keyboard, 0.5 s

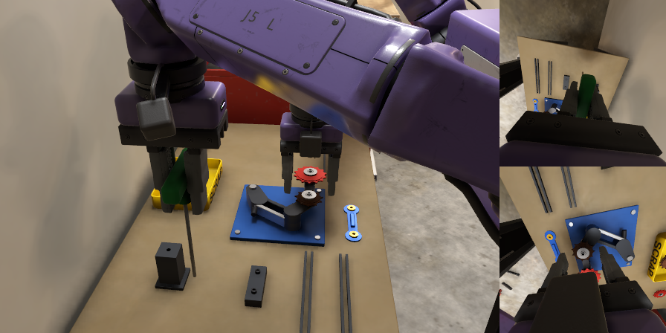R 88 424 644, 1 100 0, -99 1 15, 62. L -78 274 398, 0 100 0, -99 0 15, 21. Base. Camera 506, -2 51 86, 100 3 0

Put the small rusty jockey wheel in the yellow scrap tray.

R> f12 L> x21
